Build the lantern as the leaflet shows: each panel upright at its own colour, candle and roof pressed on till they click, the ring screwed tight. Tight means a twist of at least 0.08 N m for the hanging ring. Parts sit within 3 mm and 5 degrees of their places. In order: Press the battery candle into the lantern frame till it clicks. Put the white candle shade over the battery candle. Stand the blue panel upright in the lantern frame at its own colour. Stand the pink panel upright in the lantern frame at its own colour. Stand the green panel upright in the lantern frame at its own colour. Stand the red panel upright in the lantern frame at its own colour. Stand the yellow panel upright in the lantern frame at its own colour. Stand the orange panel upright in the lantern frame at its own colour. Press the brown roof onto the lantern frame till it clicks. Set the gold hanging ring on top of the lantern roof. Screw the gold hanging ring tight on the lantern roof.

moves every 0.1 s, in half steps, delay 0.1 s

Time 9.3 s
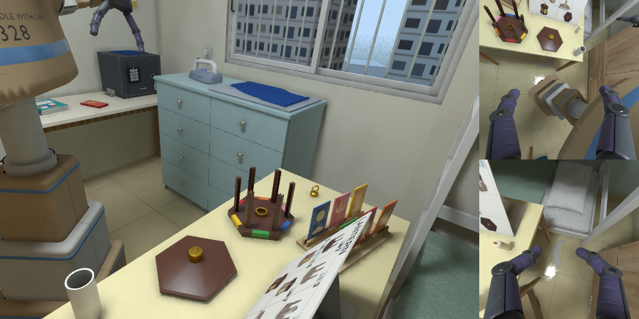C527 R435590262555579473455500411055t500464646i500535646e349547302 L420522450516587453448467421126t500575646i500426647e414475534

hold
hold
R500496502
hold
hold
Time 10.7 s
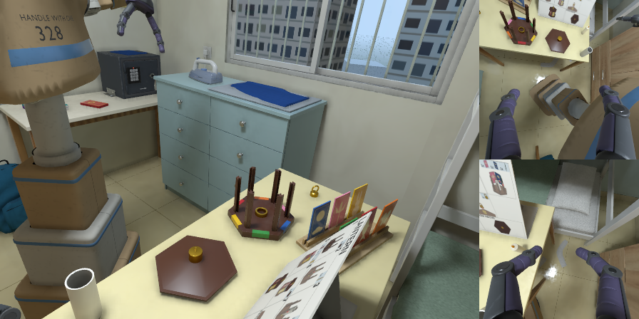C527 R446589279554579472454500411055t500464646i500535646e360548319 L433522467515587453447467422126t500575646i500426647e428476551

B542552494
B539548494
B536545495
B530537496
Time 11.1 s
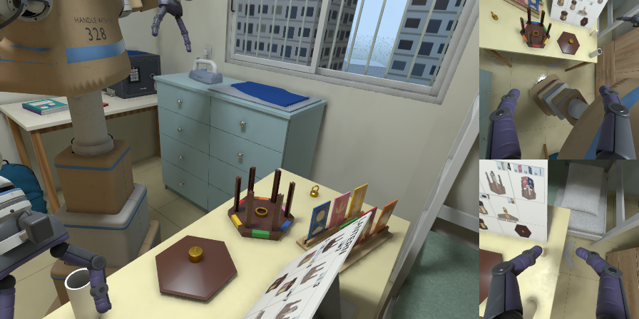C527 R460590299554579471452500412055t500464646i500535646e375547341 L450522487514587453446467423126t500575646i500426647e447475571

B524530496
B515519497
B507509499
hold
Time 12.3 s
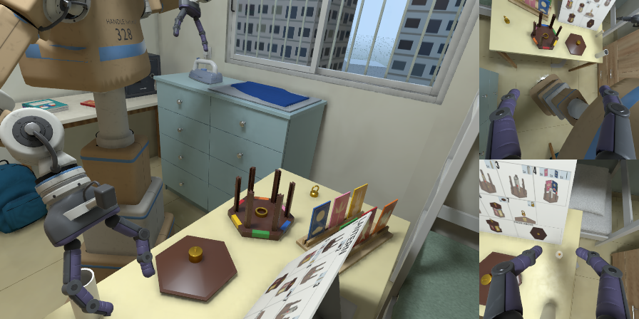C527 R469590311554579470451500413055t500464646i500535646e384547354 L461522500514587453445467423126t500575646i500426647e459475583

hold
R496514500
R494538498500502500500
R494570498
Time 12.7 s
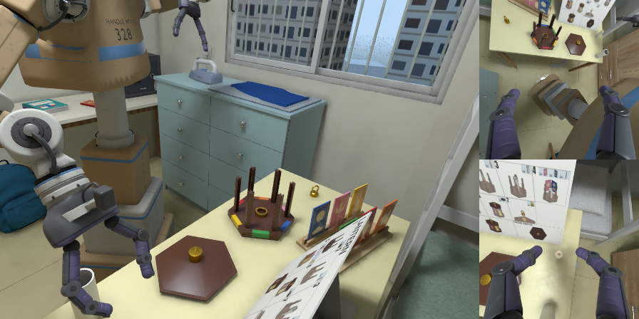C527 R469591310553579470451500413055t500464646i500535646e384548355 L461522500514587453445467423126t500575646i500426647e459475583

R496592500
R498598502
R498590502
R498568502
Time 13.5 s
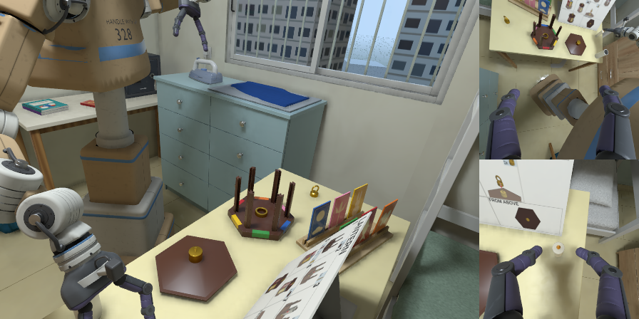C527 R468619310553579470450500413055t500464646i500535646e385556364 L461522499514587453445467423126t500575646i500426647e459475583

hold
R504512498498502500500
R508528496
R510540496498500498500
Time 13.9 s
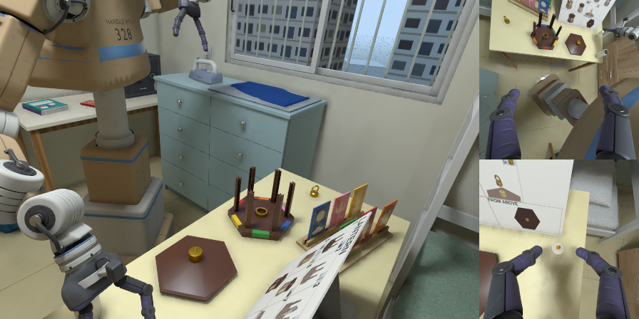C527 R469621310553579469450500413055t500464646i500535646e386556364 L461522500514587453445467423126t500575646i500426647e459475583

R508540496
R506538498
R504530500
R502520500
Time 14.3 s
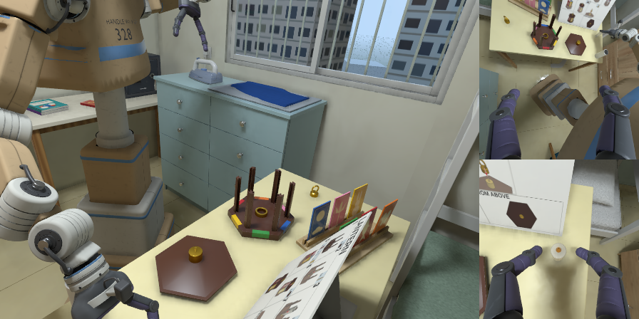C527 R471630308554578469450500413055t500464646i500535646e391558365 L461522499514587453445467423126t500575646i500426647e459475583

R500512502
hold
hold
hold
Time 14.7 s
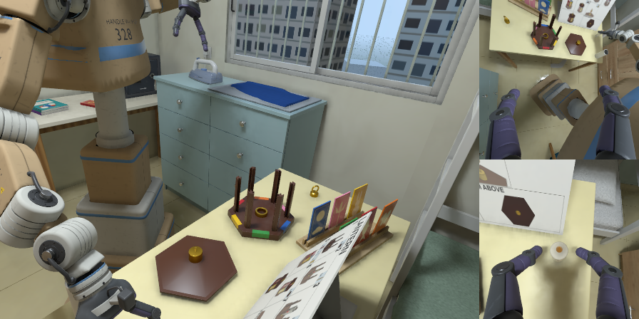C527 R471633308554578469450500413055t500464646i500535646e393558365 L461522500514587453445467423126t500575646i500426647e459475583

Rt500505500i500495500
R500496500
Rt500505500i500495500
Rt500505500i500495500
Rt500505500i500495500
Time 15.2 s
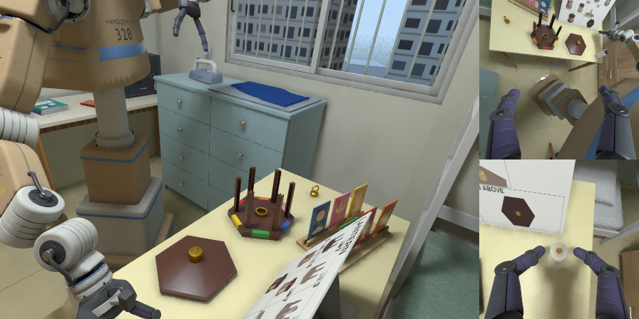C527 R472633308554578469450500413045t500469646i500531647e394558365 L461522499514587453445467423126t500575646i500426647e459475583

Rt500505500i500495500
Rt500505500i500495500
Rt500505500i500495500
Rt500505500i500495500
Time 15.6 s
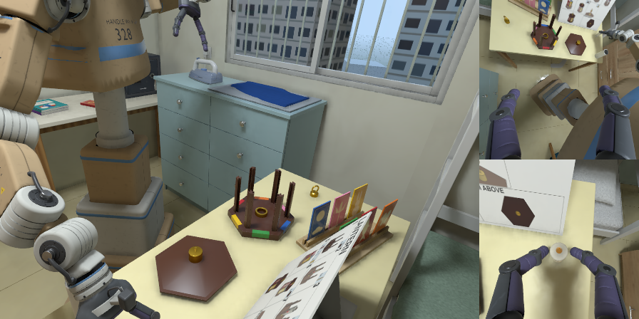C527 R472633308554578469450500413031t500477646i500524646e394558365 L461522499514587453445467423126t500575646i500426647e459475583

Rt500505500i500495500
Rt500505500i500495500
Rt500501500i500499500
Rt500510496i500485495
Rt500520491i500471487
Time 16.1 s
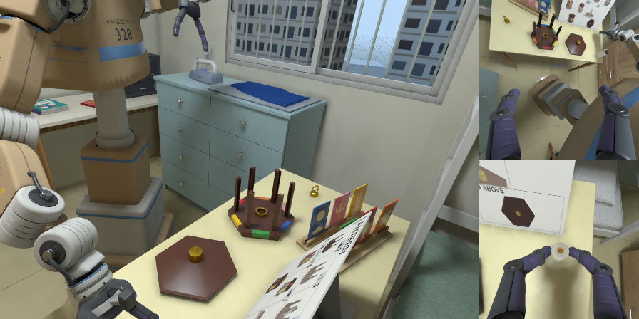C527 R472633308554578469450500413025t500480647i500522647e394558365 L461522500514587453445467423126t500575646i500426647e459475583

Rt500526486i500462479
Rt500525487
Rt500526488i500463480
Rt500525488
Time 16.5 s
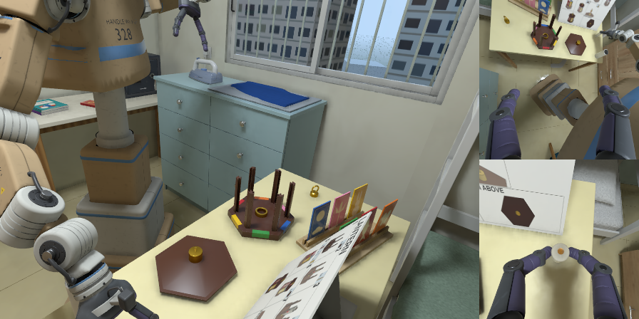C527 R472633308554578469450500413021t500483645i500520646e394558365 L461522499514587453445467423126t500575646i500426647e459475583

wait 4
R498474502e488494492
R500452506
R510438528500494500500
R521434552500488500500
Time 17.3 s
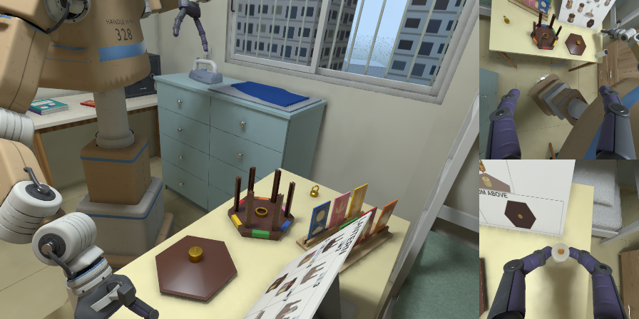C527 R472629308554578469450499413021t500483645i500520646e391557364 L461522499514587453445467423126t500575646i500426647e459475583

R533438574500484500500
R541442586500480500500
R543444594500478500500e502504506
R543444594500478500500e510502502
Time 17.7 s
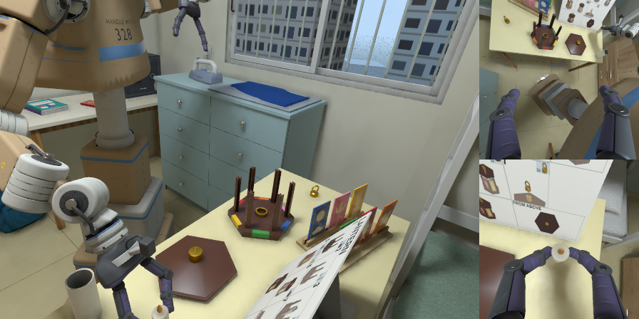C527 R478617322556578474459499409021t500483645i500520646e388558366 L461522500514587453445467423126t500575646i500426647e459475583

R543448594502478500500
R543452594502476500500
R547452598502476498500
R545456596500476498500
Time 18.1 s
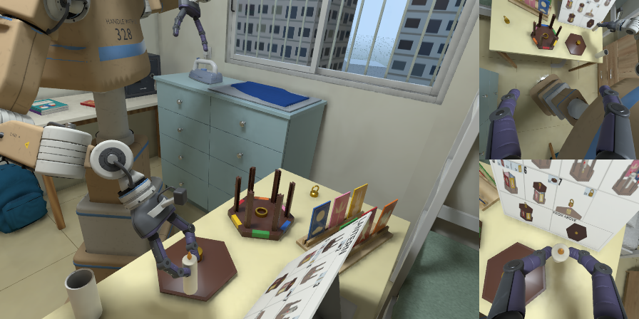C527 R487606342559579483474499403021t500483645i500520646e391559367 L461522499514587453445467423126t500575646i500426647e459475583

R545458598500476500500
R545462596502476500500
R547464598502476500500
R549468601502476500500
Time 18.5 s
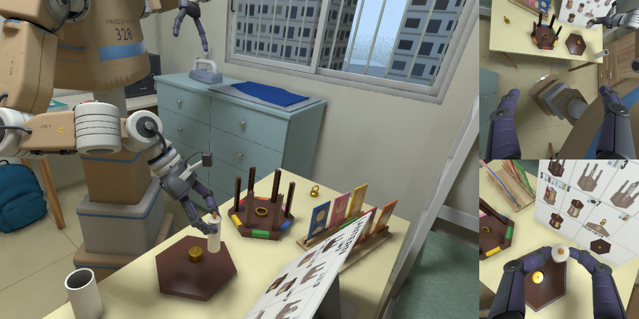C527 R497598362562578493490499401021t500483645i500520646e400561369 L461522500514587453445467423126t500575646i500426647e459475583

R547472600500476500500
R547476600500476500500
R549478605502476500500
R547482602502476500500
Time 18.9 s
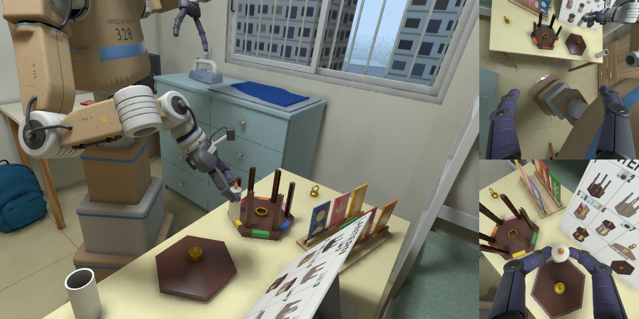C527 R507593383562578503507498400021t500483645i500520646e414562374 L461522500514587453445467423126t500575646i500426647e459475583

R547486602500474500500t500524489i500462479e568490531
R549488603500474500500
R547492600500476500500
R545494600502476500500
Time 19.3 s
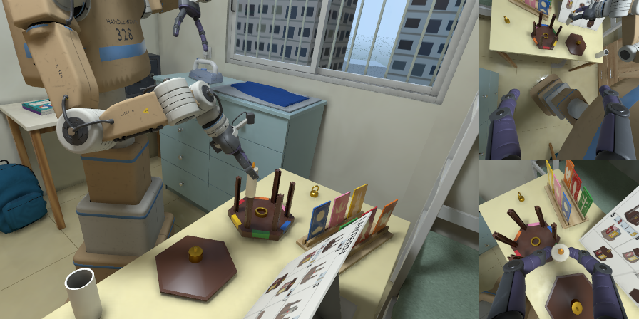C527 R518590405560578514524498403021t500483645i500520646e428560381 L461522500514587453445467423126t500575646i500426647e459475583

R543496596502478500500
R539496584500480498500
R529496562500484498500
R518496538
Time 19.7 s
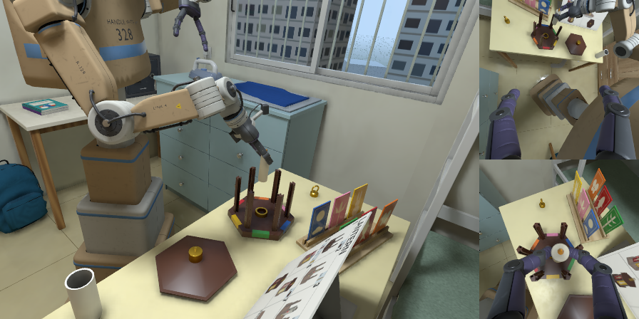C527 R527590425557579523539499408021t500482645i500519646e438557389 L461522500514587453445467423126t500575646i500426647e459475583

R506496516502496498500
R498496504
hold
hold
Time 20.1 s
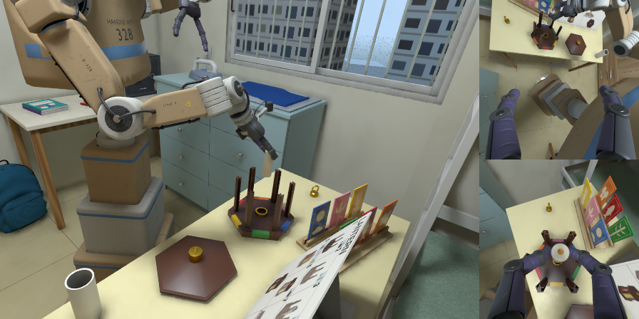C527 R530590430556578526544499410021t500482645i500519646e441556391 L461522500514587453445467423126t500575646i500426647e459475583

hold
hold
R496498498
R496498496
hold
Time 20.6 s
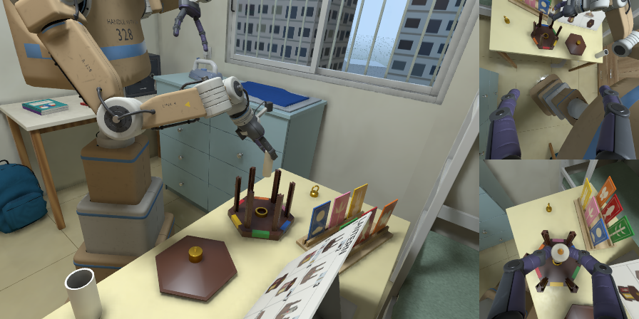C527 R529590430557578526543499410021t500482645i500519646e440556391 L461522500514587453445467423126t500575646i500426647e459475583

hold
hold
R498508502
R498524502500502502500
R496544502
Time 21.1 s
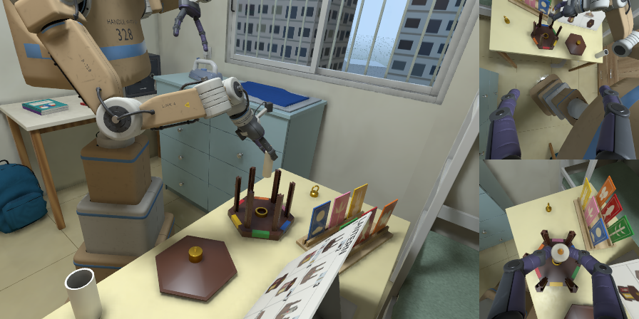C527 R530591430557578526543499410021t500482645i500519646e440556390 L461522500514587453445467423126t500575646i500426647e459475583

R496564502
R496578500e486504488
R498584498e490502492
R498584496e496504500
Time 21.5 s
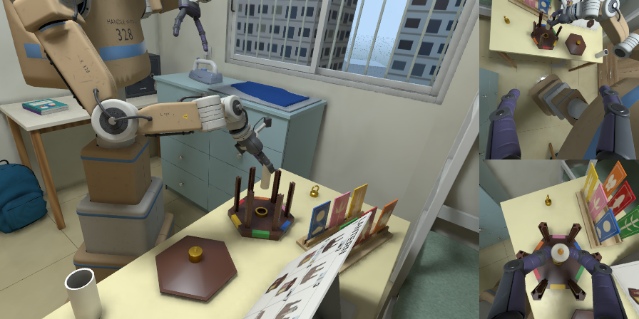C527 R529604430555579526543500410021t500482645i500519646e437558389 L461522500514587453445467423126t500575646i500426647e459475583

R496574498e500504508
R496552498
R496532500
R498512500
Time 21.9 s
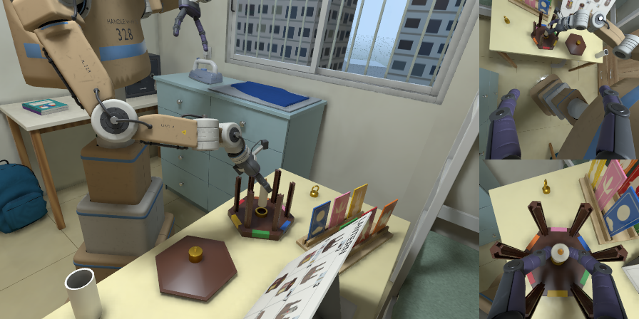C527 R529619430556579526543500410021t500482645i500519646e436558390 L461522500514587453445467423126t500575646i500426647e459475583

hold
R498496500498502500500
hold
hold
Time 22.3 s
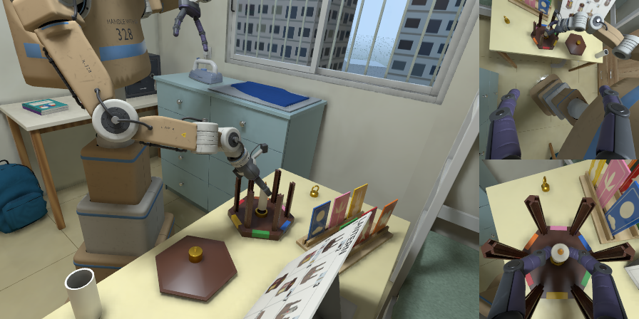C527 R529621430556579525542499409021t500482645i500519646e436559390 L461522500514587453445467423126t500575646i500426647e459475583

R498502500
R498508500502502500500
R498512502
R496512500
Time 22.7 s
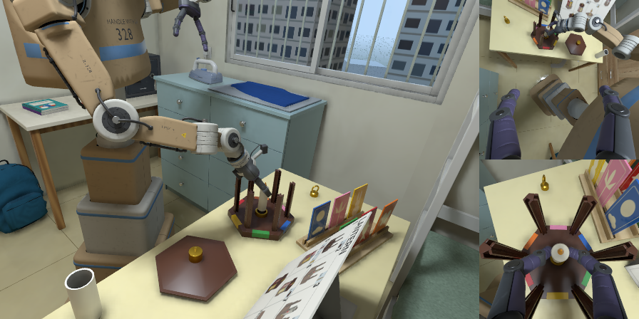C527 R530623430556579525541500409021t500482645i500519646e436559391 L461522500514587453445467423126t500575646i500426647e459475583

R496514500500502498500
R498514500
R498514500
R498510502
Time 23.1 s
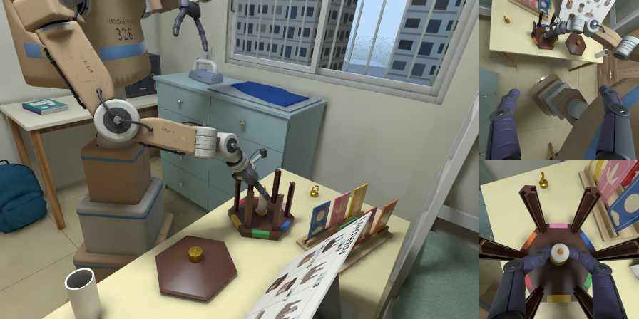C527 R529626430557579524540499409021t500482645i500519646e436559392 L461522500514587453445467423126t500575646i500426647e459475583

R496506500
R496506500
hold
hold
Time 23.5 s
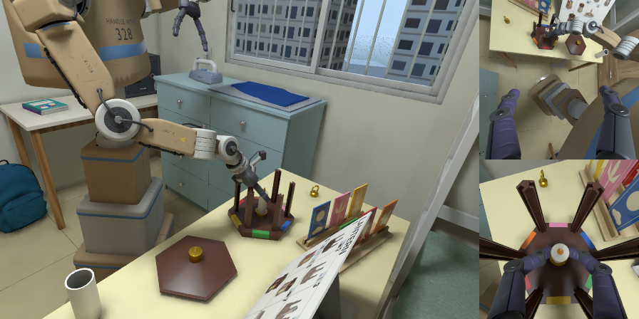C527 R530627430557578525541499409020t500482645i500519646e437559393 L461522500514587453445467423126t500575646i500426647e459475583

R498502500
R498498500
R498496500
R498494500
hold
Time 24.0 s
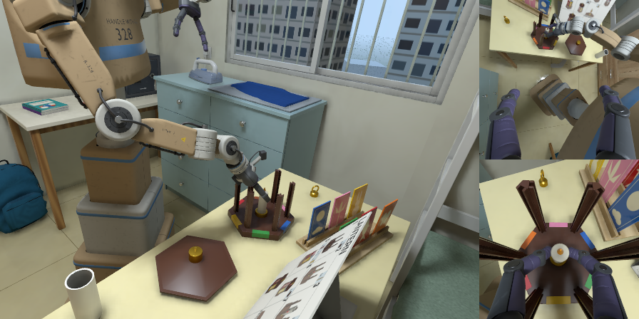C527 R529627430557578525541499409020t500482645i500519646e437559393 L461522500514587453445467423126t500575646i500426647e459475583

R498494500
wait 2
Rt500513495i500479492
Rt500501500i500499500
Rt500498500i500502500
Rt500496500i500504500
Rt500490500i500509500
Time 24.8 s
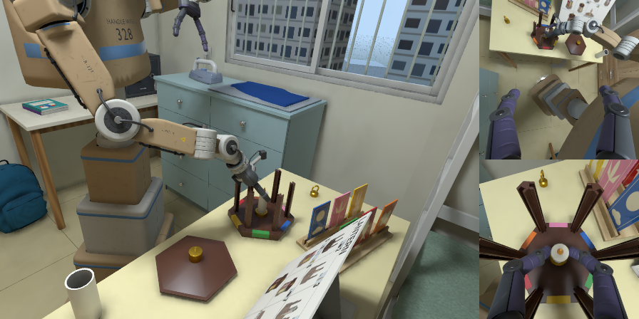C527 R529627430557578525541499409025t500480646i500522646e436559392 L461522500514587453445467423126t500575646i500426647e459475583

Rt500490500i500509500
R496498500t500493500i500506500
Ri500502500
R496488500
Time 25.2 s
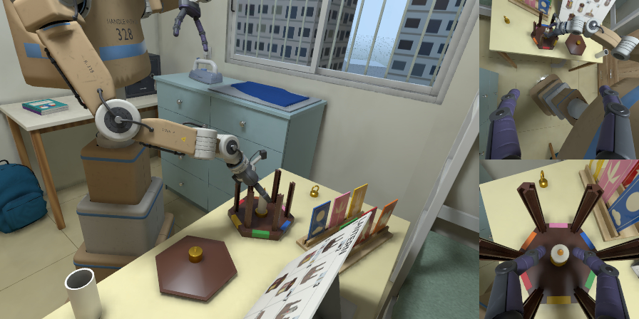C527 R530627430557578525540499409044t500470646i500530646e436559392 L461522500514587453445467423126t500575646i500426647e459475583

R498472500
R498444500
R496418500e502494480
R496400500504500500500
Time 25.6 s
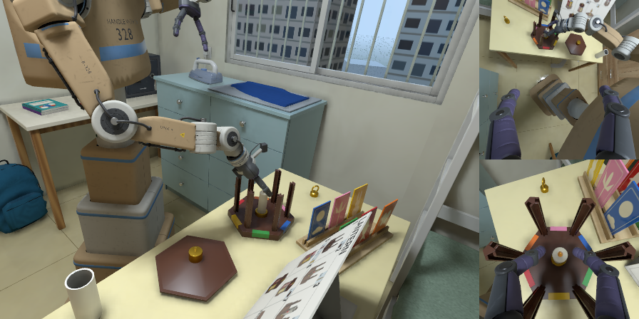C527 R529619430557578525540499409044t500470646i500530646e435559391 L461522500514587453445467423126t500575646i500426647e459475583

R494392500510502500500
R486398498518504498500
R480402494526508494500
R474408484530512494500
